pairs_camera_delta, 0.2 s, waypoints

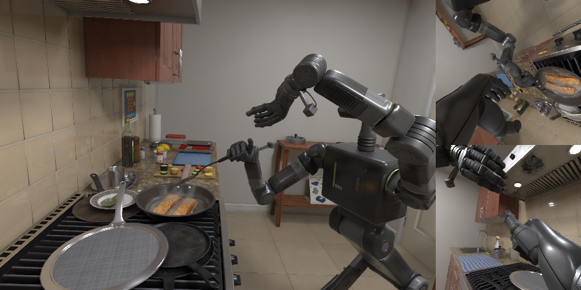R 89 61 893, -4 55 -83, -48 -74 -47, 0, tips 61 97 79, 23 47 56, 5 42 55, -12 41 53, -29 44 60. L 116 -84 830, -87 28 39, -48 -36 -80, 54, tips 15 -12 124, 21 -81 126, 4 -82 125, -13 -82 122, -28 -84 109. Base. Camera 1417, 6 -97 -22

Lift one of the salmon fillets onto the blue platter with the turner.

R: position x=-27 y=-17 z=+1 rotation rx=-3.1 ry=+2.6 rz=-9.4 thumb thumb_x=+0 thumb_y=+0 thumb_z=+0 index index_x=+0 index_y=+2 index_z=+0 middle middle_x=+0 middle_y=+3 middle_z=-2 ring ring_x=+0 ring_y=+1 ring_z=-2 little little_x=+0 little_y=+1 little_z=-1 | L: position x=+0 y=+0 z=+0 rotation rx=+0.3 ry=+0.1 rz=-0.1 grip=-1 thumb thumb_x=+0 thumb_y=+0 thumb_z=+0 index index_x=+0 index_y=+0 index_z=+0 middle middle_x=+0 middle_y=+1 middle_z=+0 ring ring_x=+0 ring_y=+0 ring_z=+0 little little_x=+0 little_y=+0 little_z=+0 | base forward=+0 left=+0 turn_left=+0.0
